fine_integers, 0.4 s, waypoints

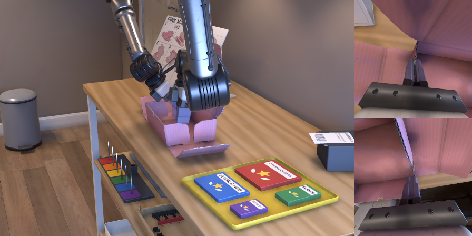R 167 91 87, -14 1 -99, -7 -100 0, 0. L 236 312 63, 65 -5 -76, -7 -100 0, 2. Base. Camera -396 -1339 645, 33 88 -34, 93 -36 -1
16672,9121,8709,-31251,1052,2131,0,23640,31184,6250,29216,-959,10799,215,0,0,0

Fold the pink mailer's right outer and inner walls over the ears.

16971,4741,10133,-31277,1050,1716,4000,23190,31170,5688,29016,-880,11298,0,-3,-17,3
